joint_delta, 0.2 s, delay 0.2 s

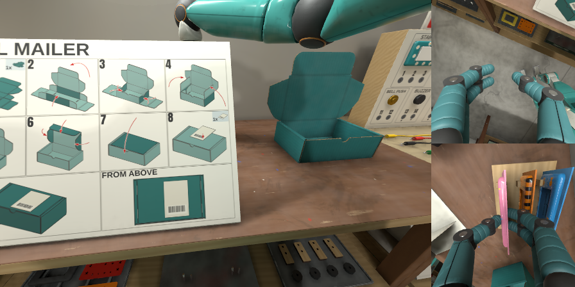R joints 70 55 -45 61 75 -98 80, 567 -377 943, -1 1 -100, 45 -89 -1, 4, tips 0 -10 145, 12 12 147, -12 12 146. L joints 126 87 -108 131 -80 70 -45, 373 249 1061, 22 0 -98, -33 -94 -8, 28, tips 0 23 145, 12 -22 147, -12 -22 147. Torso joints 486. Base. Head -46 27. Camera 172 -66 1073, 62 -64 -45, -72 -70 0

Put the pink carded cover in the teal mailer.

R482594526660550455549496t500527483i500477489m500480490 L498498499500499499501501t500500500i500500500m500500500 T501 B500500500
